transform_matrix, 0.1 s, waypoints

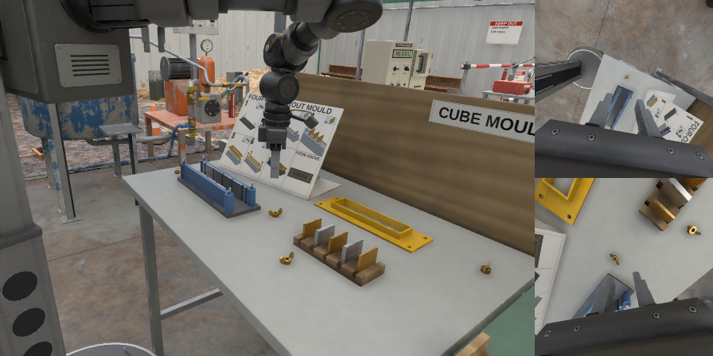R 407 -339 963, 0 0 -100, -82 -58 0, 32. L 447 179 1234, 0 0 -100, 100 -8 0, 40. Base. Camera -309 -849 1277, 75 56 -36, 61 -79 4
right matrix: 0.577 -0.817 0.001 0.407 -0.817 -0.577 0.002 -0.339 -0.001 -0.002 -1.000 0.963; gripper: 0.032
left matrix: 0.083 0.997 -0.003 0.447 0.997 -0.083 -0.001 0.179 -0.001 -0.002 -1.000 1.234; gripper: 0.040
base: 0.000 0.000 0.000

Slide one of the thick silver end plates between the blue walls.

right matrix: 0.861 -0.509 0.001 0.389 -0.509 -0.861 0.000 -0.442 0.001 0.000 -1.000 0.963
left matrix: 0.087 0.996 -0.003 0.447 0.996 -0.087 0.000 0.180 0.000 -0.003 -1.000 1.233
